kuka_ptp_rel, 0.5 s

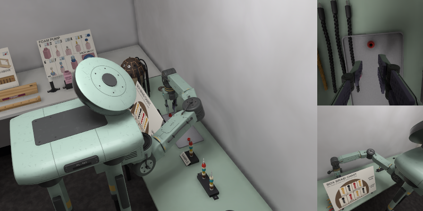R joints -15 103 -94 76 -76 85 7, 583 505 865, 0 7 -100, 100 -10 -1, 29. Torso joints 608. Base. Camera -27 -1117 2096, 26 78 -57, 93 -37 -9

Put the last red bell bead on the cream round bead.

PTP_REL {A1 -4.49, A2 -2.62, A3 -2.02, A4 -5.89, A5 -1.58, A6 -1.42, A7 -1.59}
